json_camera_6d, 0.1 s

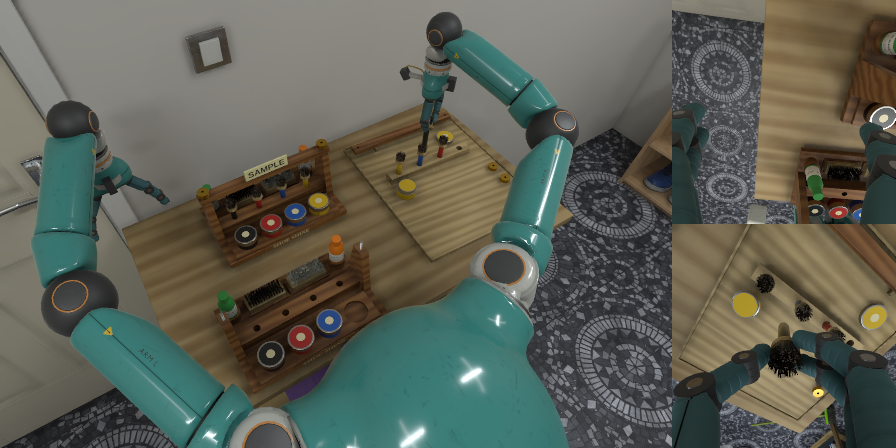R 227 -254 1103, 2 61 79, 38 -74 56, 17, tips 0 -18 145, 12 15 147, -12 16 146. L -422 -18 906, 1 62 79, 82 -46 35, 126, tips 0 75 145, 12 -74 147, -12 -74 147. Base. Camera 924, -1 -61 -79
{"right": {"position": [0.227, -0.254, 1.103], "rotation": [-0.925, -0.289, 0.246, 0.379, -0.738, 0.559], "gripper": 0.017, "thumb": [0.000, -0.018, 0.145], "index": [0.012, 0.015, 0.147], "middle": [-0.012, 0.016, 0.146]}, "left": {"position": [-0.422, -0.018, 0.906], "rotation": [-0.576, -0.639, 0.509, 0.817, -0.461, 0.346], "gripper": 0.126, "thumb": [0.000, 0.075, 0.145], "index": [0.012, -0.074, 0.147], "middle": [-0.012, -0.074, 0.147]}, "base": [0.000, 0.000, 0.000]}

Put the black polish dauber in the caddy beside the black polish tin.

{"right": {"position": [0.179, -0.220, 1.079], "rotation": [-0.935, -0.272, 0.229, 0.355, -0.740, 0.571], "gripper": 0.002, "thumb": [0.000, -0.008, 0.142], "index": [0.012, 0.006, 0.144], "middle": [-0.012, 0.009, 0.144]}, "left": {"position": [-0.422, -0.018, 0.906], "rotation": [-0.576, -0.640, 0.509, 0.817, -0.461, 0.345], "gripper": 0.126, "thumb": [0.000, 0.075, 0.145], "index": [0.012, -0.074, 0.147], "middle": [-0.012, -0.074, 0.147]}, "base": [0.000, 0.000, 0.000]}
